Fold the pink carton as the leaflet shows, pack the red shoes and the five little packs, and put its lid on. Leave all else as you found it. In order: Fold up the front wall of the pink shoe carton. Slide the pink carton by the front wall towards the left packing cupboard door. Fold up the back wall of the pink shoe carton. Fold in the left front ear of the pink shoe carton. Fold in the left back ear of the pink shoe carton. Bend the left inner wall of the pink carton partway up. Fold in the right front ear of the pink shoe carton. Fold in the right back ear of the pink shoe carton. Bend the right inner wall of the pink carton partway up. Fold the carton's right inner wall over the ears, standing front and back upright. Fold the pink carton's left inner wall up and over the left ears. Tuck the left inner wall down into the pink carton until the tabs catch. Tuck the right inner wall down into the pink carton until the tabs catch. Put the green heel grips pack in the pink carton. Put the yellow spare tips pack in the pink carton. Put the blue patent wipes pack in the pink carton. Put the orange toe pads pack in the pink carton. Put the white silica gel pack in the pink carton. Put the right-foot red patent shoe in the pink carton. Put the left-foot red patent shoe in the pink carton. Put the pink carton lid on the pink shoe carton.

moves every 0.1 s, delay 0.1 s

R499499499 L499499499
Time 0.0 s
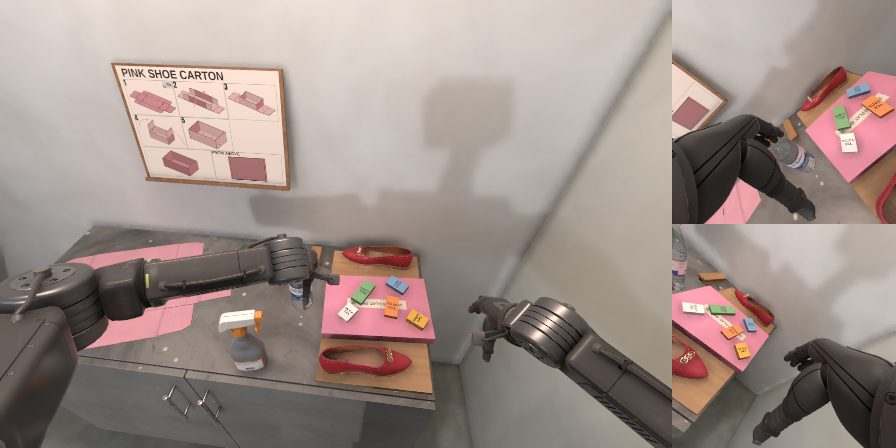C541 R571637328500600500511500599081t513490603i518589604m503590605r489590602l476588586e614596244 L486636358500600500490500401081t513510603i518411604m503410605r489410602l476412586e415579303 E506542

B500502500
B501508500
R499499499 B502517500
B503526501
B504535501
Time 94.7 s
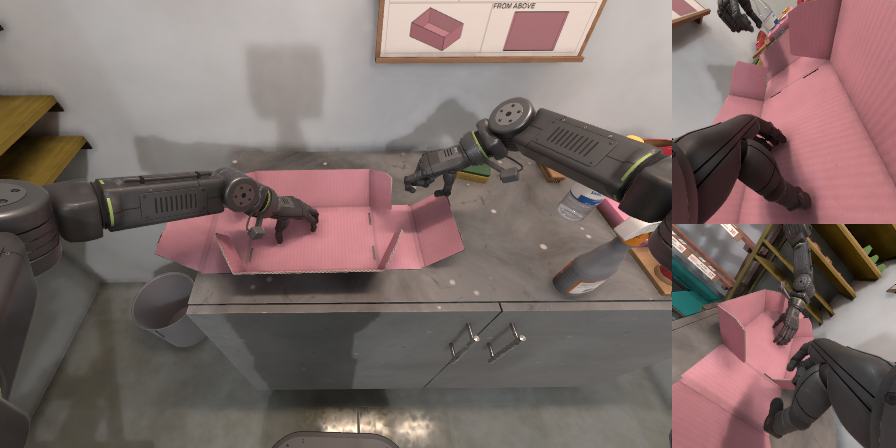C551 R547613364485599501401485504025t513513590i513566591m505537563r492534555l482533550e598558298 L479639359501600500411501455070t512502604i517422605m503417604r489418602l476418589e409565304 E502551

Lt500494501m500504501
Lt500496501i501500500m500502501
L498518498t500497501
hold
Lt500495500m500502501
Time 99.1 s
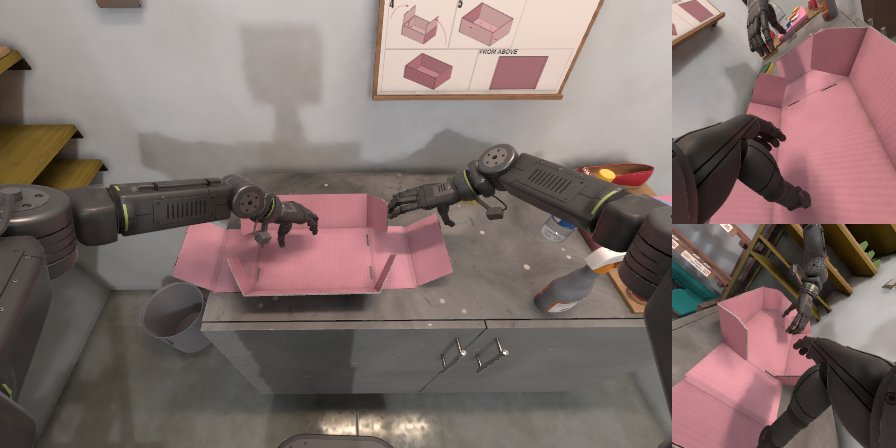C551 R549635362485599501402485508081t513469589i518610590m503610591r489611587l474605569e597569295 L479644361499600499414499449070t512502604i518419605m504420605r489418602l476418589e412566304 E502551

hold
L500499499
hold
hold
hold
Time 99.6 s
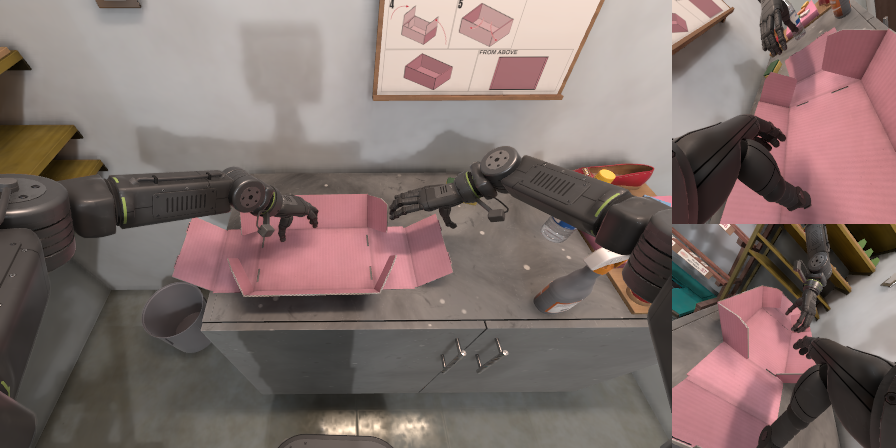C551 R550635361485599501402485510081t513469589i518610590m503610591r489611587l474605569e598569294 L479642362499600499416499446070t512502604i518419605m504420605r489418602l476418589e412565304 E502551

R508500493500504500500 L502496506501493499500
R515500488500509499500 L504492512502487499500
R519500485500511499500 L506488518503481498500
R519500486501511500500 L507487520503478498500
R518501488500510500500 L507490524503476498500
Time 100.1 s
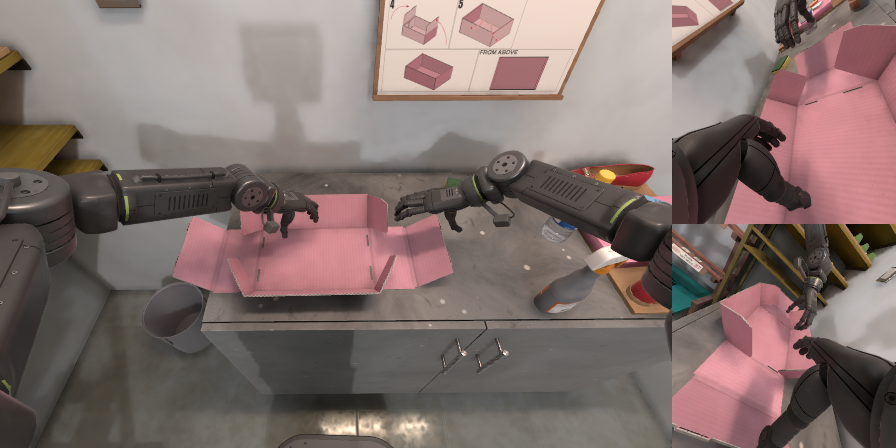C551 R553635359486599502402486516081t513469589i518610590m503610591r489611587l474605569e602568290 L480641365500600500422500438070t512502604i518419605m504420605r489418602l476418589e414563305 E502551

R516501490500510500500 L506492527502475499500
R516501491500509500500 L506495529502474499500
R516501491500509500500 L506495530502474499500
R515501491500508500500 L506495531503474499500e527507509
R514501491500508500500 L506495530503474499500e530507509
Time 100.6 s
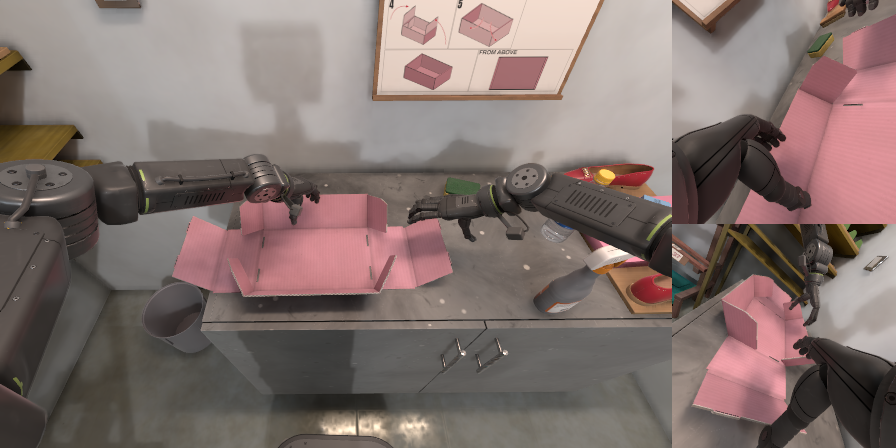C551 R560636355486599504405486529081t513469589i518610590m503610591r489611587l474605569e609567284 L483638376501600503446503416070t512502604i518419605m504420605r489418602l476418589e420563308 E502551

R512501492500507500500 L506496530502473499500e533507508
R510501493500506500500 L505497528502474499500e535509508
R508501494500505499500 L505502524502477499500e533511505
R506500495500504499500 L504508517502481499500e530512504
R504500497 L502518508
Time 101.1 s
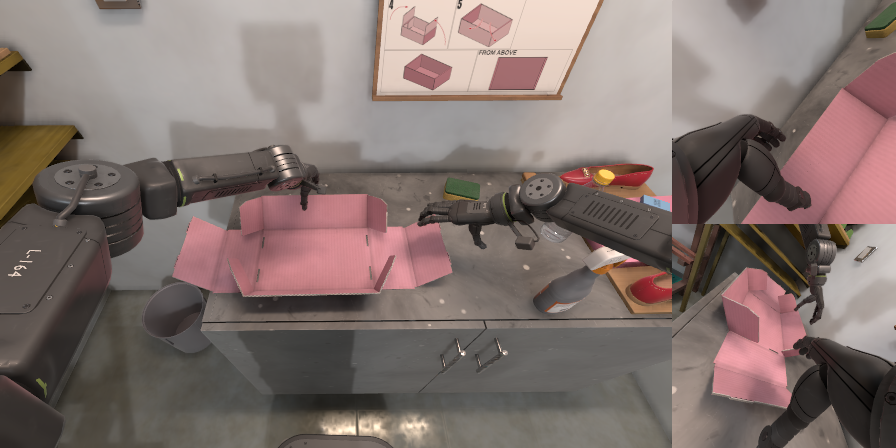C551 R565637353487599506408486537081t513469589i518610590m503610591r489611587l474605569e613566280 L485637388501600506477506403070t512502604i518419605m503420605r489418602l476418589e431566311 E502551

R503500497500502500500 L501526500
L500529495501497500500
L500527493
L499518494
L499510496
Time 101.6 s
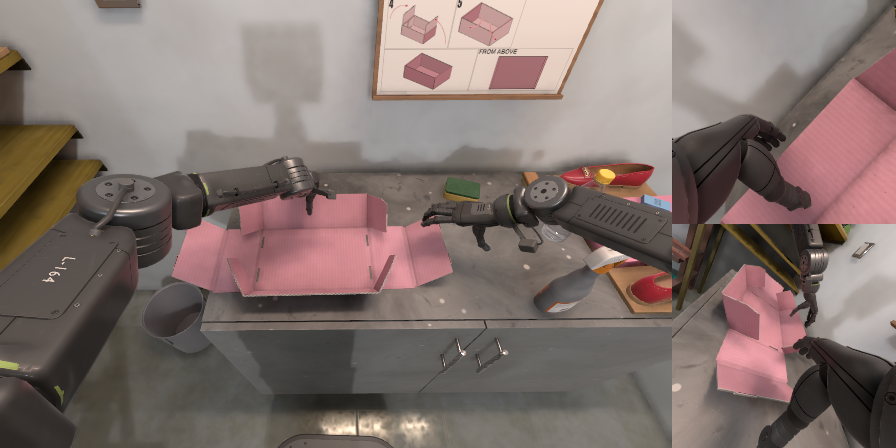C551 R566637352487599506409486540081t513469589i518610590m503610591r489611587l474605569e614566278 L486645389501600507488507401070t512502604i518419605m504420605r489418602l476418589e437572311 E502551

hold
hold
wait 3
L499499498
R498498497 L498499497
R498497496 L497498496
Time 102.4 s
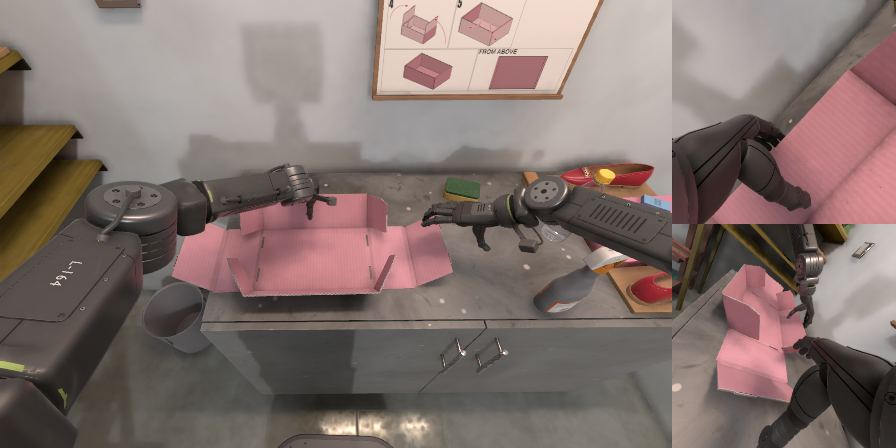C551 R566637352487599506409486540081t513469589i518610590m503610591r489611587l474605569e614566278 L486648389501600507488507401070t512502604i518419605m504420605r489418602l476418589e438573310 E502551

hold
hold
hold
hold
R500499497500502500500 Lt500496500i500503500m500503500r500503500l500502501
R502499495499505500500 Lt500495500i500505500m500505500r500505500l500503501
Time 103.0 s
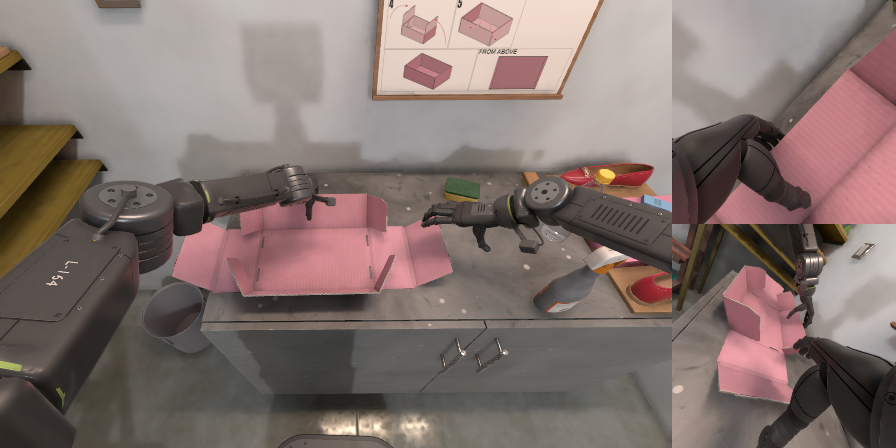C551 R566636351487599506409486540081t513469589i518610590m503610591r489611587l474605569e615565278 L485648388501600507488507401070t512502604i518419605m504420605r489418602l476418589e437573310 E502551

R505499491499511499500e507492493 Lt500495500m500505500r500505500l500503501
R507500487499516499500e511488487 Lt500495500i500505500m500505500r500505500l500503501
R509500484499520498500e513484485 Lt500495500i500505500m500505500r500505500l500506502
R510500481498523498500 Lt500495500i500505500m500505500r500505500l501510502
R511500480498524498500 Lt500495500i500505500m500505500r500505500
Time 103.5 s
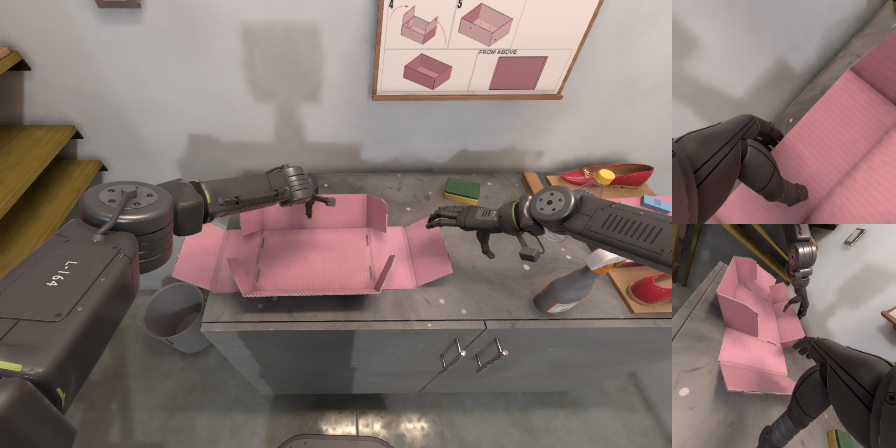C551 R568637348489599506416488553081t513469589i518610590m503610591r489611587l474605569e618562274 L485648388501600507488507401056t513495604i517426605m504427605r490426602l476423591e437573310 E502551

R511500480498525499500 L499499499t500496500i500505500m500505500r500505500
R511500480498525499500 Lt500496500i500505500m500505500r500505500l500503500
R509500479498524500500e508486486 Lt500496500i500499500m500505500r500505500l500503500
R509500479498524500500e509496481 Lt500496500i500498500m500505500r500505500
R509500480499525500500 Lt500496500m500505500r500505500l500503500
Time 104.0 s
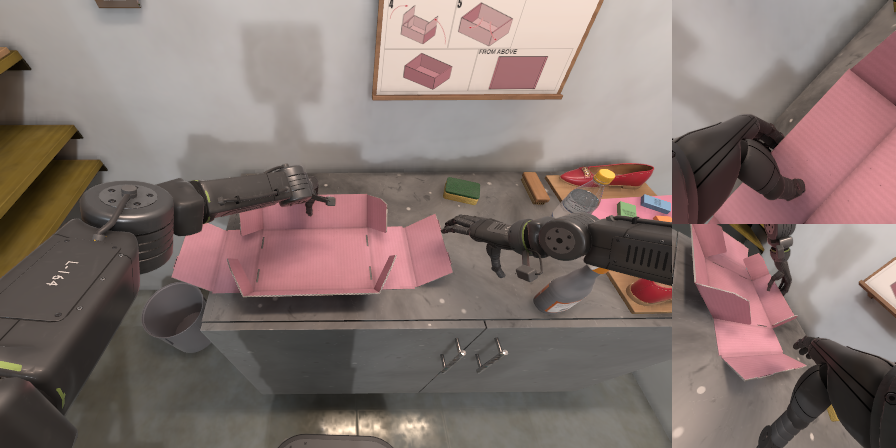C551 R573637341494600506437491577081t513469589i518610590m503610591r489611587l474605569e622554268 L485648388501600507488507401043t513488604i517432605m504434605r490433602l477433592e437573310 E502551

R509501482499526499500 Lt500496500m500505500r500505500
R510503484499526498500 Lt500496500m500505500r500505500l500503500
R510504487499526498500 Lt500496500m500505500r500505500l500503500
R509508488499524498500 Lt500496500m500505500r500505500l500503500
R508521489500518499500 Lt500496500m500506500r500505500l500503500
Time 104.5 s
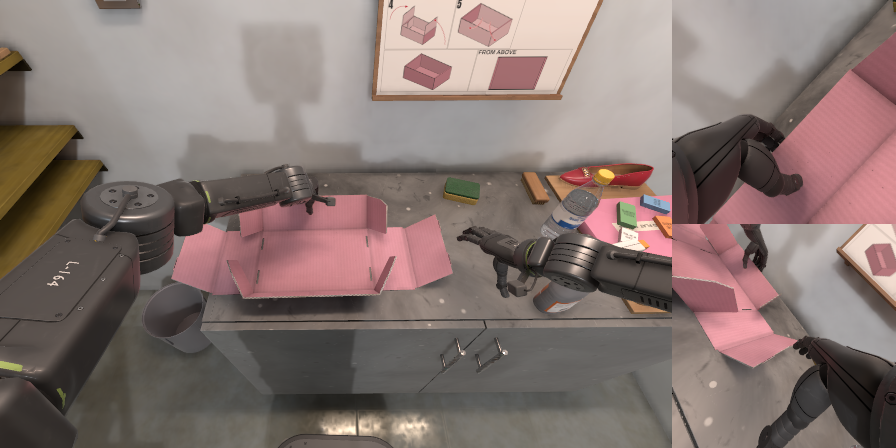C551 R577639334497600505466494594081t513469589i518610590m503610591r489611587l474605569e625558259 L485648388501600507488507401035t513483604i517430605m504441606r490441602l477437592e437573310 E502551

R508536489500511499500 Lt500496500m500506500r500505500l500503500
R507549491 Lt500496500m500506500r500505500l500504500
R504555495 Lt500496500m500506500r500505500l500504500
R498550499 Lt500496500m500506499r500505500l500505500
R489540503500501500500 Lt500496500m500506499r500505500l500506500
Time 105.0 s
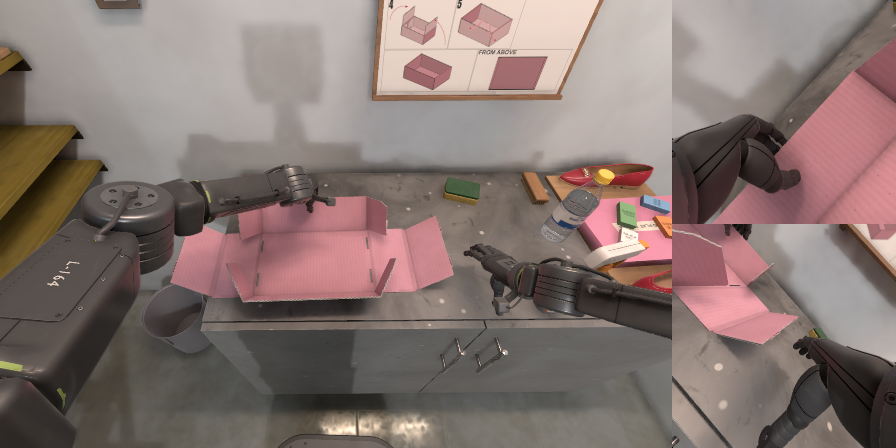C551 R581652331499600505481495598081t513469589i518610590m503610591r489611587l474605569e624565259 L485648388501600507488507401025t513477605i517430605m504449606r490448602l477442592e437573310 E502551

R476524508e484521522 Lt500496500m500506499r500506500l500506500
R465510513501502500500e483517525 Lt500496500m500505500r500506500l500506500
R457498516502503500500e482514527 Lt500496500m500504500r500505500l500506500
R453490517503503500500 Lm500499500l500506499
R453483514503503500500 L499499498500499500500t501483494i500509499m500505497r500493499l500496499
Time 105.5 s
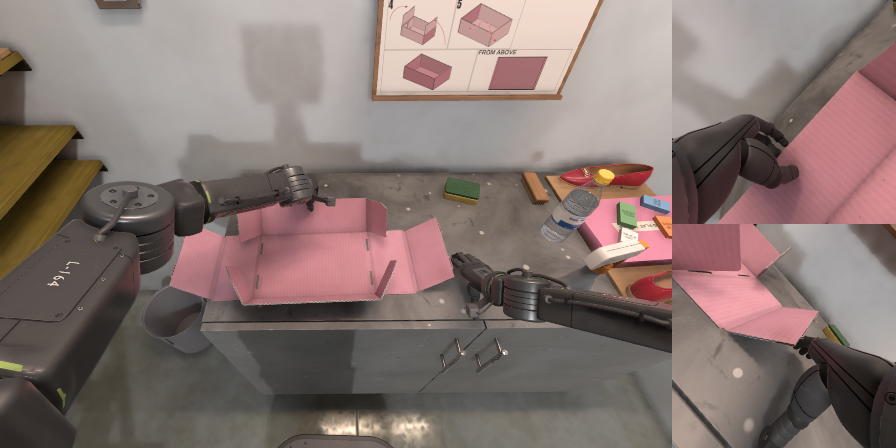C551 R572662335499600505483495598081t513469589i518610590m503610591r489611587l474605569e619573267 L485648388501600507488507401017t513472605i517430605m504456606r489456603l477451592e437573310 E502551

R454476510503503500500 L499500498500498500500t504467482i500519497m501509494
R457470505503503500500 L500500499500497500500t507459472i500525494m501513492
R460465502503503500500 L500500499500497500500t506466476m501515491l501502499
R461464498503504500500i500500499 L500499499500497500500t505468478m500522488r501507497l501507499
R459467494503505500500e488501517 L500500499500497499500t505470479m502523488l501507499
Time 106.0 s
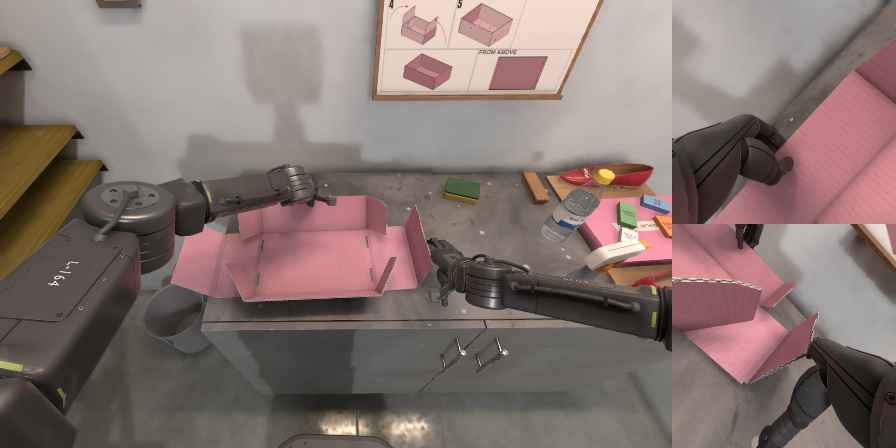C551 R556653339499600509487490599081t513469589i518610590m503610591r489611587l474605569e614576273 L485648388500600507490507401000t513461601i518446603m503452606r489448602l476445592e438573310 E502551

R455472490505505501500e484507517 L499500499501496499500t506469479i499511497m503524488l502507499
R453477487508505503500e481513516 L499501499501496499500m502523487l502507498
R451484484513504505500e480522510 L499501499501496500500l502507498
R451491482516503508500e479528505 L499501499501496500500
R452496484519501510500i503499502e478532501 L499501499501496500500
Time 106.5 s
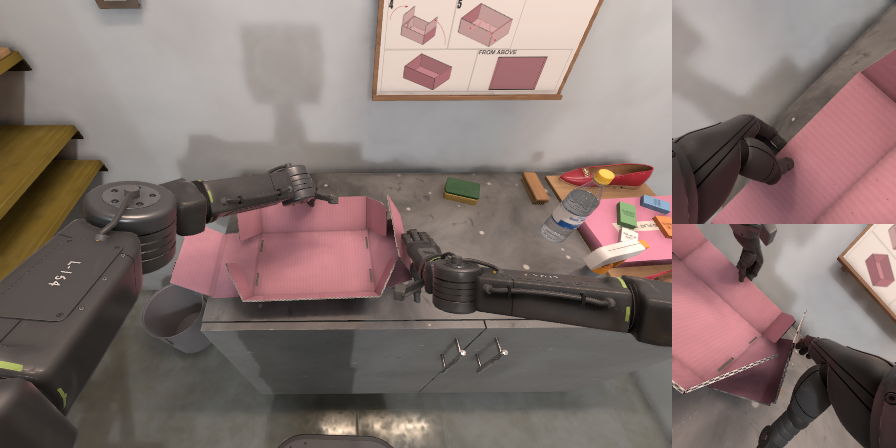C551 R539643336497598517495482598081t513469589i516611588m503610591r489611587l474605569e608579279 L486647388501600507494507400000t513462602i517449603m503455607r490450601l476447591e438573310 E502551

R455498487521500511500i503498503 L499502499501495500500m502523485l501506499
R463500491519499509500i504497503
R472500495515499507500i504496503 L499501499501495500500
R482500498510499505500
Ri503497502
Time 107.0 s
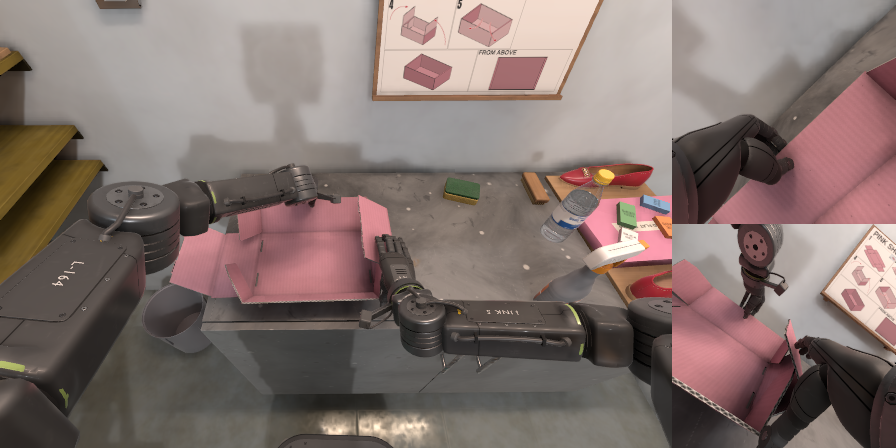C551 R523641333486590541500459591081t513469589i518611589m503610591r489611587l474606569e601590279 L486647389500600507498507400000t512463602i517450603m503455607r490450602l476446592e439573311 E502551

Ri502497502
hold
Lt506468479i500507497m502524484l501508498
hold
Ri501498501 L498502498
Rt501500500 L498502495504500499500
